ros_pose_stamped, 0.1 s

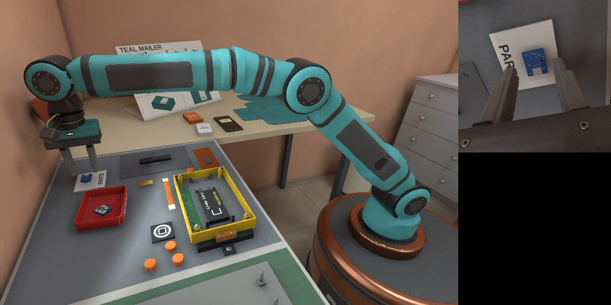R 926 490 42, -1 0 -100, 78 63 0, 38. Base. Camera 415 875 395, 28 -83 -49, -94 -33 2
pose: {position: {x: 0.9263, y: 0.4900, z: 0.0422}, orientation: {x: -0.430, y: -0.903, z: 0.001, w: 0.003}}
gripper: {position: 0.0378}
base: {forward: 0.0000, left: 0.0000, turn_left: 0.000}

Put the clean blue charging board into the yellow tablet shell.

pose: {position: {x: 0.9268, y: 0.4903, z: 0.0373}, orientation: {x: -0.431, y: -0.902, z: 0.001, w: 0.002}}
